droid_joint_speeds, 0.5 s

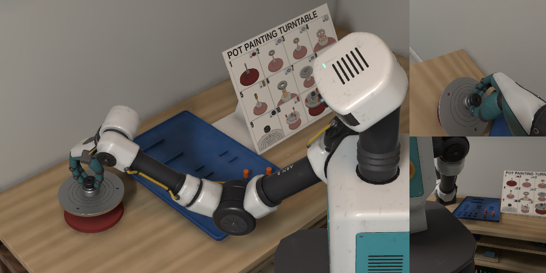R joints 45 8 86 -7 -89 21, 627 -328 847, 0 0 -100, 90 -44 0, 28, tips 15 24 125, 24 67 125, 6 67 125, -10 41 66, -21 39 59. Torso joints 245. Base. Camera 227 850 1930, 8 -78 -62, -99 -10 0

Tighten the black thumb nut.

[0.00, 0.00, 0.00, 0.00, 0.00, 0.00, 0.92, 0.010, 0.078, -0.038, -0.006, -0.038, -0.016, -0.002, -0.035, -0.017, 0.000, 0.000, -0.008, 0.001, 0.000, -0.005, 0.000, 0.000, 0.000, 0.000]
